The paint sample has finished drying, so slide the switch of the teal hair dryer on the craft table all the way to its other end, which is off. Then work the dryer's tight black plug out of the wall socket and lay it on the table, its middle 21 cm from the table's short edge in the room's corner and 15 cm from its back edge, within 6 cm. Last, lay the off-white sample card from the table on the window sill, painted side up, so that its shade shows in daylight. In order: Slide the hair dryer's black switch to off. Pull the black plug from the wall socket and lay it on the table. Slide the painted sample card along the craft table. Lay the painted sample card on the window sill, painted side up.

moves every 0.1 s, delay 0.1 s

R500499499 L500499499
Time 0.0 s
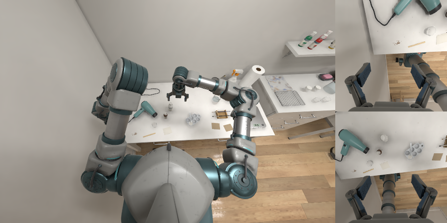C565 R515657348499600500600501497096e589613320 L417678313500600500600500497096e471565307 E502564

Le495497500
Le486489497
R500498498 Le481485496
hold
hold
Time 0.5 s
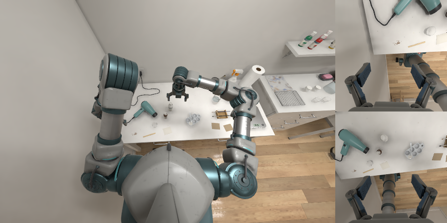C565 R515657348499600500600501497096e589613320 L417678313500600500600500497096e465560306 E502564

hold
hold
B502498495
B507492481
B514485465
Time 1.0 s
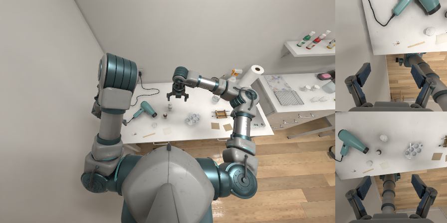C565 R515657349500600500600500497096e591613321 L417679314501600500600499497096e467560307 E502564

B519479451
B522474441
B524472437
B524474439
B520478447
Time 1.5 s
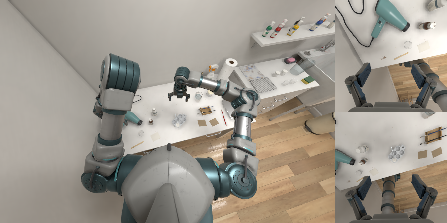C565 R516657348499600500600501496096e590613319 L418678313500600500600500497096e467560304 E502564

B515484460
B509492477
hold
hold
hold
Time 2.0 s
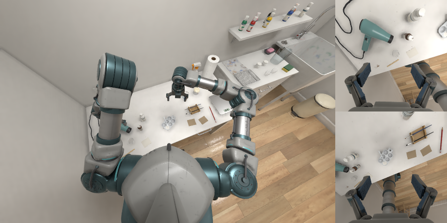C565 R512657348499600500600501497096e585613320 L414678313500600500600500497096e461560306 E502564

hold
hold
hold
hold
L502498498
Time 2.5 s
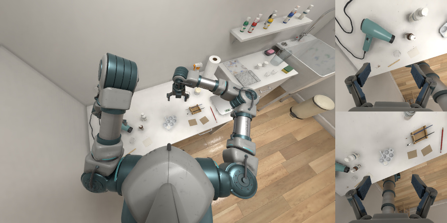C565 R515657348499600500600501497096e589613320 L417679313500600500600500497096e465560306 E502564

hold
hold
L492504501500496500490
L484510503500492500472
L477514505500488500500
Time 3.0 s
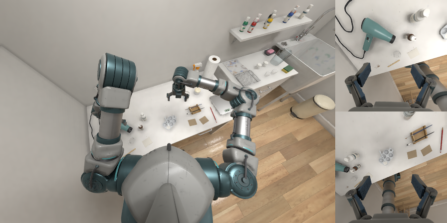C565 R515657348499600500600501497096e588613320 L413681314500600500600500503086e461562309 E502564

L472517507500485500463
L469519507500484500500
L469519507501484500479
L469518507501483501500e481530519
L469519507500483501472e491539521
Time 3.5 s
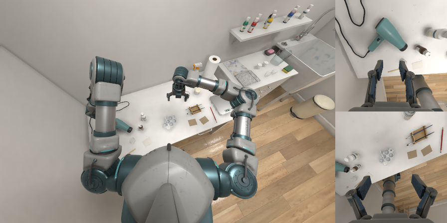C565 R515657348499600500600501497096e589613320 L397692318500600500594500533032e447575319 E502564

L470521508500483501500e494545520
L472523508501484500476e487542516
L475526506501486500500
L479528504501489501500
L488528502501493501500e490532507
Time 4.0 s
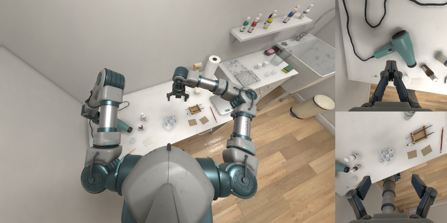C565 R515657348499600500600501497096e589613320 L382706322501600500581500558000e438595327 E502564

L497526501e501533506
L501521500e508533505
L502516499e511529504
L502508499e505517501
Le502507501
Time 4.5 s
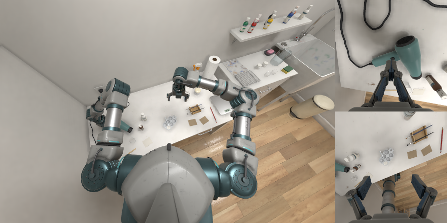C565 R515658348499600500600501497096e589613320 L381719322500600500580500560000e441611329 E502564

hold
hold
hold
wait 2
L502497498
hold
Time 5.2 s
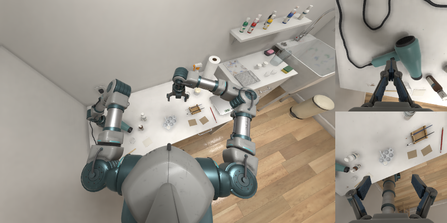C565 R515658348499600500600501497096e589613320 L381718322500600500580500560000e441611329 E502564

L502497499
hold
hold
L501499499
L501501499
L502503498e503507501
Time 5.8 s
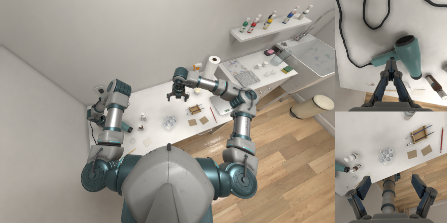C565 R515658348499600500600501497096e589613320 L381718322500600500580500560000e441611329 E502564

Re498504501 L502504498e505510500
L502503498e504512500
L502503499e503510500
L503505498e504510500
L503503498e504508500
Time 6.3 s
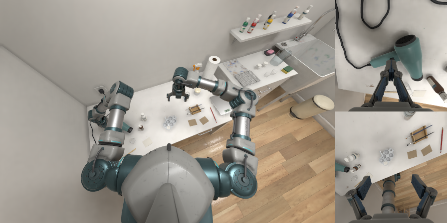C565 R515657348499600500600501497096e589614320 L382721322500600500580500560000e443615329 E502564

L502503499
L502504498
L502503498
L502503498
L502504499e503510499
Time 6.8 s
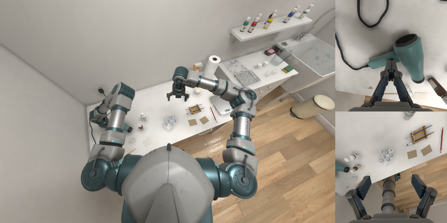C565 R515657348499600500600501497096e589613320 L383723321500600500580500560000e444617329 E502564

L502504499e505512499
L502504499e504511499
L501504498e505512499
L501503499
L501504499
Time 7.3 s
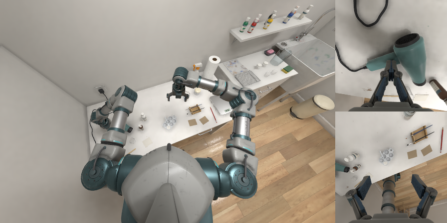C565 R515657348499600500600501497096e589614320 L383727321500600500580500560000e446623329 E502564

L501503499
L501503499
L501498499
hold
hold
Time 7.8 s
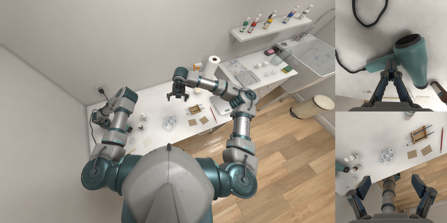C565 R515657348499600500600501497096e589614320 L383728322500600500580500560000e446624329 E502564

hold
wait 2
L502499498
L502501498
L501503498
L500503496
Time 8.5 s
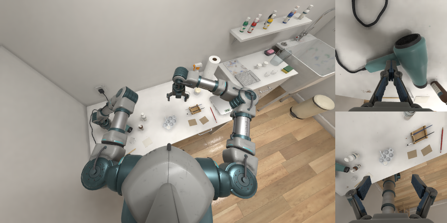C565 R515657348499600500600501497096e589614320 L383728322500600501580500560000e446624329 E502564

L500503493
L500503492
L500503491
L499503491
L499503491
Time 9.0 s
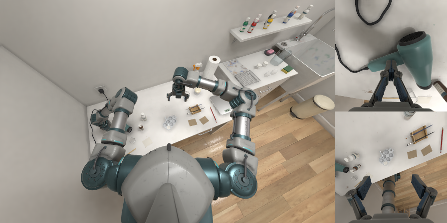C565 R515657348499600500600501497096e589614320 L381729318500600501580500560000e444625329 E502564

L500503492
L501501493
L501496495
L501489497
L501479499
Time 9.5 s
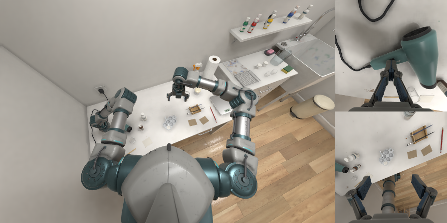C565 R515657348499600500600501497096e589614320 L381727316500600500580500560000e444625329 E502564

L501474499
L501476499
L501482499
L500490499
hold
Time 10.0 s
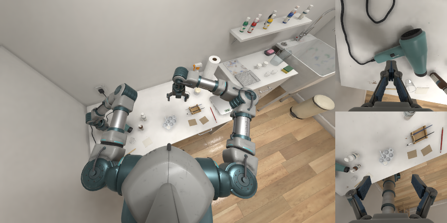C565 R515657348499600500600501497096e589614320 L381718316500600500580500560000e446618329 E502564

hold
L501498499
L500497501500500500510e497498500
L497495510503501502508e498496500
L493493521507502504514e501495500
L489490532510503506500e501494500
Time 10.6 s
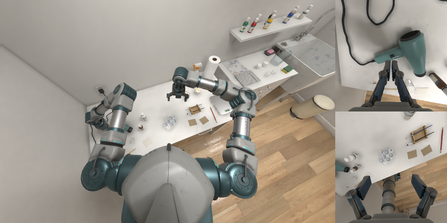C565 R515657348499600500600501497096e589614320 L380717320498600503581499559006e446616329 E502564

L485487539512504507514
L484486542513504507500
L483485544514504508511
L483485545515504508500
L484485544515504508510e497502500
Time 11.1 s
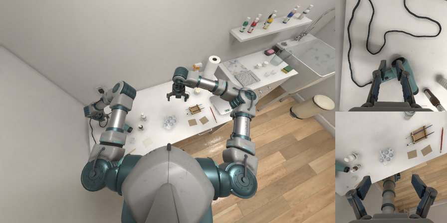C565 R515657348499600500600501497096e589614320 L371711342487595527585497552033e445615329 E502564

L483485544514504508500e496502500
L483485545514504508510e495504500
L483485544515505509500e493508500
L484485543515505509509
L485486540513504507500
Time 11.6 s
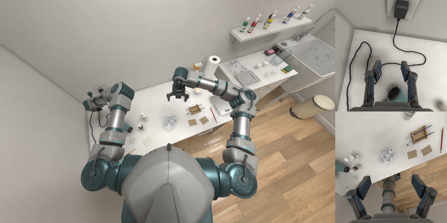C565 R515657348499600500600501497096e589614320 L361704367477582552590498544053e442618329 E502564

L487487536512503507506
L489488531511503506500e491511499
L490489527510503505503e488509499
L492491521508502505500
L494493515506501504500
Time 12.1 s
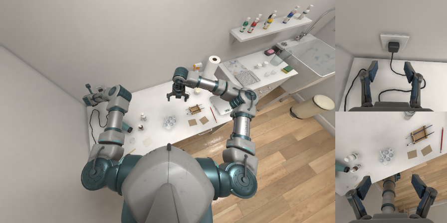C565 R515657348499600500600501497096e589614320 L354698386472568568592499538067e437622329 E502564

L497495507
L500497501
hold
hold
L501507505501501500495
